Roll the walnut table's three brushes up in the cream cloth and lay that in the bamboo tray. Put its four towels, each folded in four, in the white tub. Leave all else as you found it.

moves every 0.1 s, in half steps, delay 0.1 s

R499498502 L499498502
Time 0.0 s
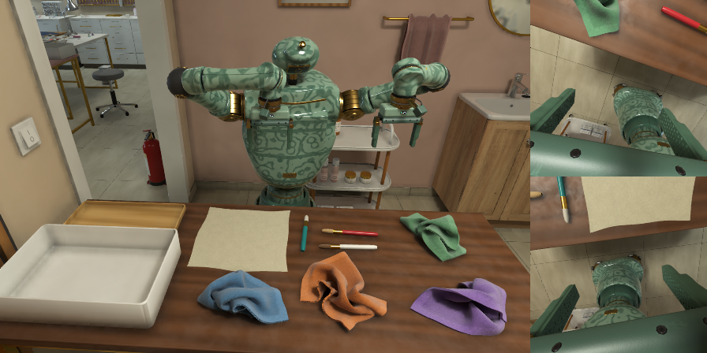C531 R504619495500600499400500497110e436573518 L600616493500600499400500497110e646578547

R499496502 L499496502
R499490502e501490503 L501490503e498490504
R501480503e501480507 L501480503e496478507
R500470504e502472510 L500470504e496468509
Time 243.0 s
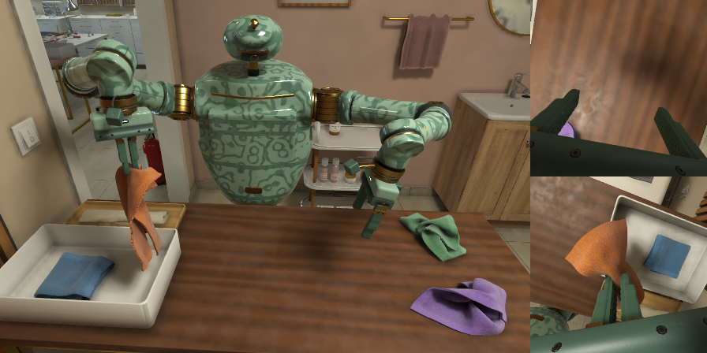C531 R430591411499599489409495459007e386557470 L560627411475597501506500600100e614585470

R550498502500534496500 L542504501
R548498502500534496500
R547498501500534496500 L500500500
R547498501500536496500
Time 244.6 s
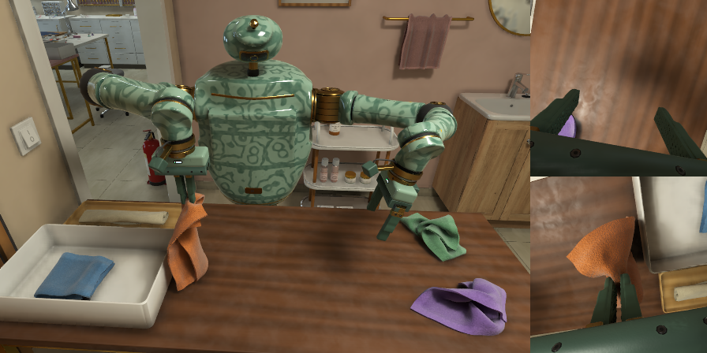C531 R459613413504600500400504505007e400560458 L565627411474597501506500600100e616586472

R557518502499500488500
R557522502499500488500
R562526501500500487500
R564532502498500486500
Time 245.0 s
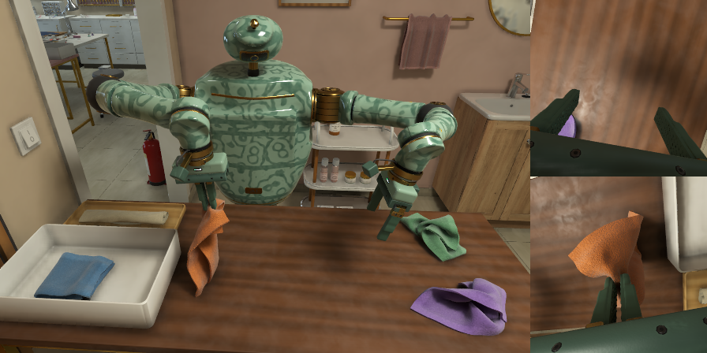C531 R471618413512599500401512505007e405564455 L565627411474597501506500600100e616586472

R566538501498500486500
R564546502498502486500
R562550501498502486500
R559554502498500486500
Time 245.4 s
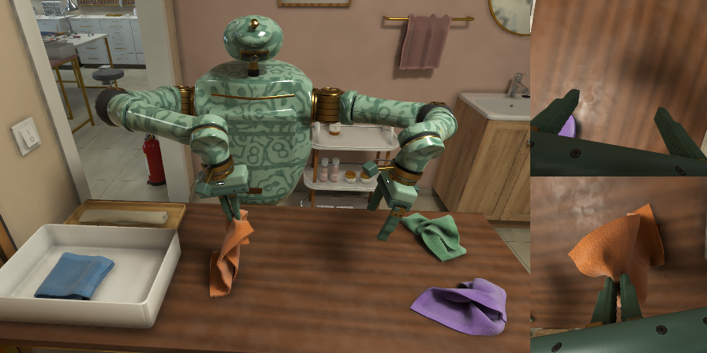C531 R485628413521598499402521506007e411571451 L565628411474597501506500600100e616586472

R555556502499500488500
R553558502499500488500
R551558501499500488500
R550556502497500487500
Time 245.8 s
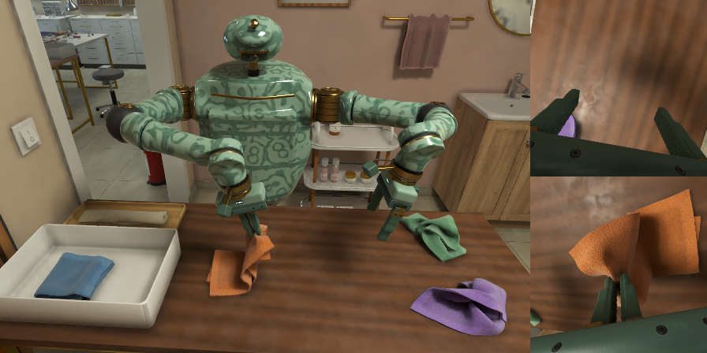C531 R496639414528596499404528505007e415578448 L565627411474597501506500600100e616586472

R550556502498500490500
R550558502
R550558502499502497500
R548554502
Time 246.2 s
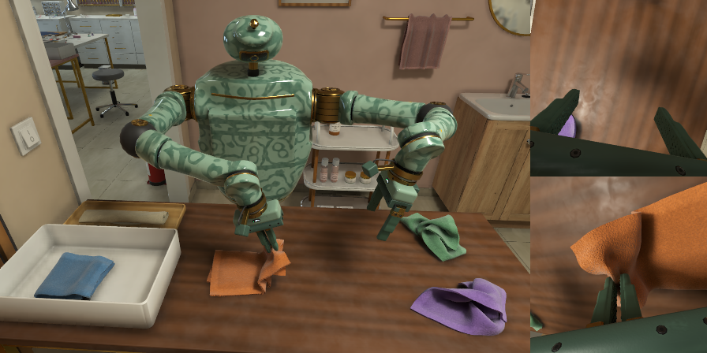C531 R508653414533594499406533505007e425590445 L566628411474597501506500600100e616586472

R541548502499500497500
R535540502
R530530502
R524522501
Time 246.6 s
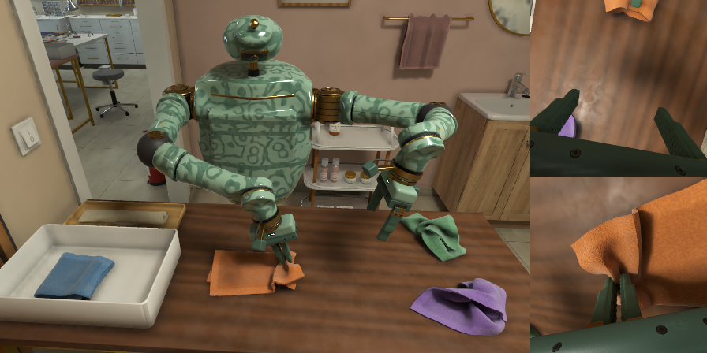C531 R516663414534594499406534505007e433597445 L565627411474597501506500600100e616586472

R513510500
hold
hold
hold
R499496502499500502513
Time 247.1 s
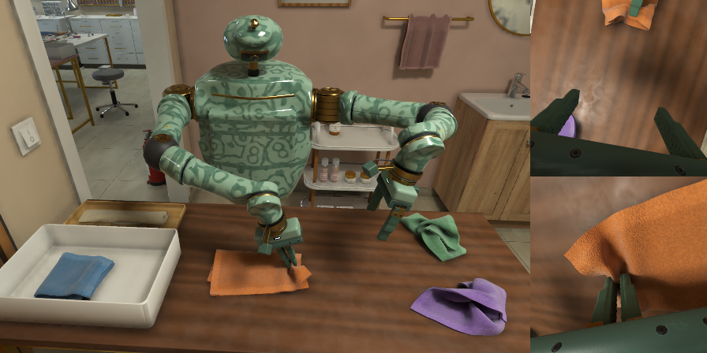C531 R518664414534594498406534505007e435598446 L565627411474597501506500600100e616586472

R499494502500500504529
R496490503500500509500
R492482503501500512508
R485464504502500519500
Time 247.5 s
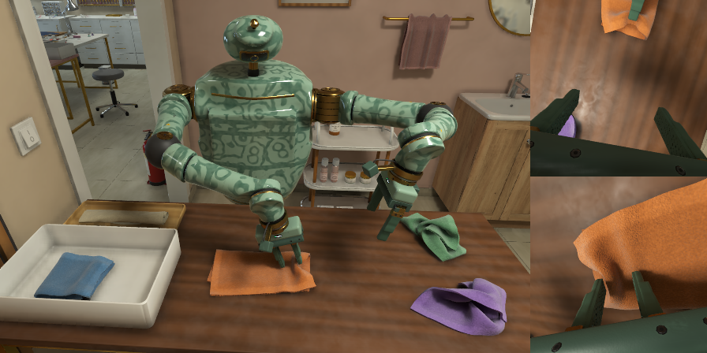C531 R517662414528596498404528505044e437595445 L565628411474597501506500600100e616586472

R475448505502500523514
R460442509501500521500
R445444513501500516514
R437446516502500514500
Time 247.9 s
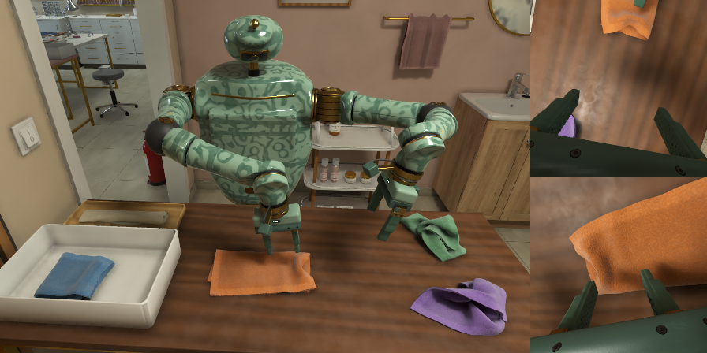C531 R509651416514599499401514506072e436584446 L566628411474597501506500600100e616586472

R436446517503500513514
R436446517501498512500e460448509
R437446516501498512514e460446514
R437448516503500513500
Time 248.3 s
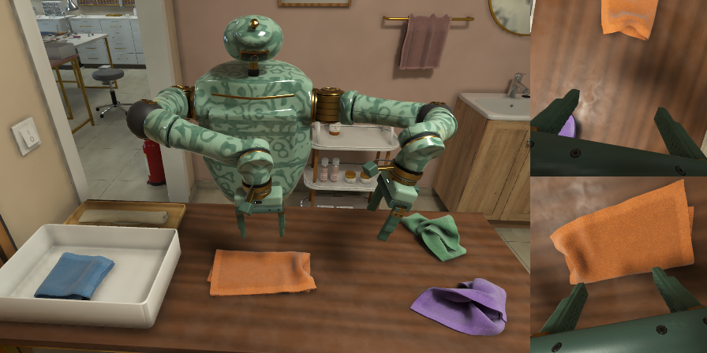C531 R495639419506600499400506505100e426573448 L566627411474597501506500600100e616586473

R439452515503500513500
R460468509
hold
hold
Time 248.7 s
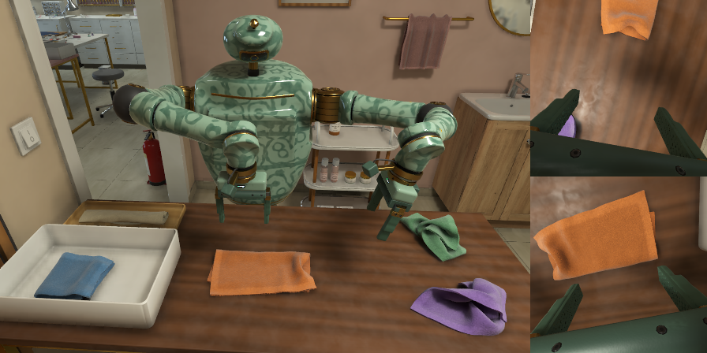C531 R487632421500600500400500505100e421567450 L565627411474597501506500600100e616586472

hold
hold
R487520485500500500493
R477540466
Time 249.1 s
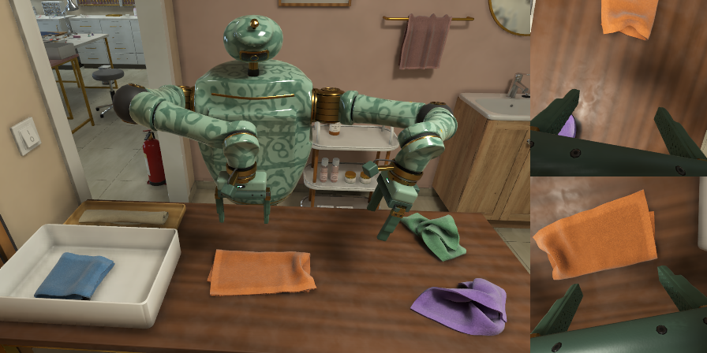C531 R487633420500600500400500505100e421567450 L565627411474597501506500600100e616586472

R473548455
R473548455
R472548457
R472548457
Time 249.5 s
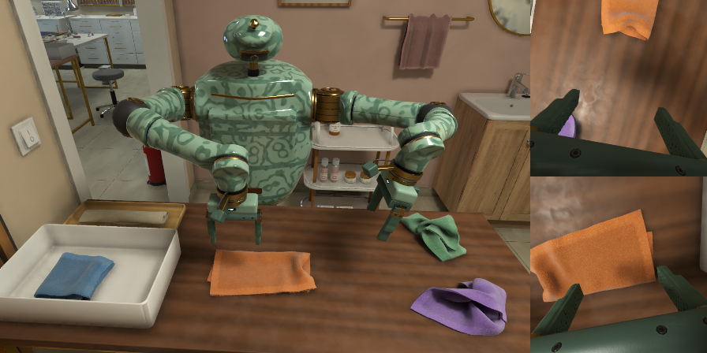C531 R480645410500600501400500505093e420577447 L565627411474597501506500600100e616586472

R472548457497500501493
R472548457
R472548457500500500493
R475546461
